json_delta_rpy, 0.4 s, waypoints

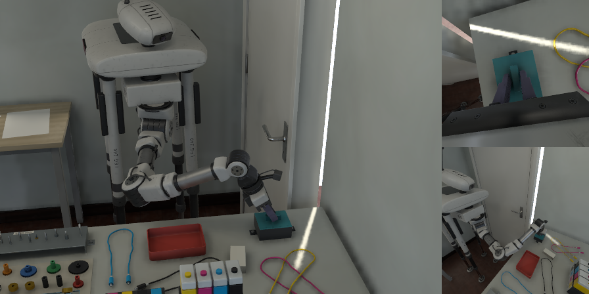R 773 262 63, 7 49 -87, 99 -14 0, 20. Camera 2091 -288 1059, -85 25 -47, 28 96 0

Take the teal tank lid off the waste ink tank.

{"arm": {"position": {"x": 0.8, "y": -0.1, "z": 9.0}, "grip": 0.00}}
